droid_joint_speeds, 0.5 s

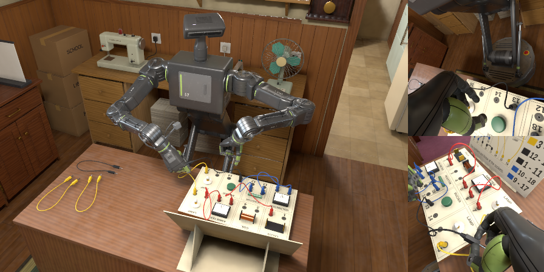R joints 69 15 -69 82 90 -73 34, 433 89 908, -63 24 -74, 67 66 -35, 1, tips 18 35 106, 19 57 107, 7 45 63, -10 43 56, -22 41 51. L joints 83 67 -80 110 115 -89 -88, 366 269 932, 17 9 -98, 64 75 18, 12, tips 15 -27 124, 15 -66 125, 6 -43 75, -10 -41 66, -22 -39 60. Torso joints 377. Base. Camera 1437 487 1827, -78 -25 -58, -32 95 1

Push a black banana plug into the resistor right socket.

[0.00, 0.00, 0.00, 0.00, 0.00, 0.00, 0.00, 1.00, 0.000, 0.000, 0.000, 0.000, 0.000, 0.000, 0.000, 0.000, 0.000, 0.000, 0.000, 0.000, 0.000, 0.000, 0.000, 0.06, -0.23, 0.14, 0.29, -0.29, -0.10, -0.70, 0.87, 0.000, 0.000, 0.000, 0.000, 0.000, 0.000, 0.000, 0.000, 0.000, 0.000, 0.000, 0.000, 0.000, 0.000, 0.000, 0.000, 0.000, 0.000, 0.000]
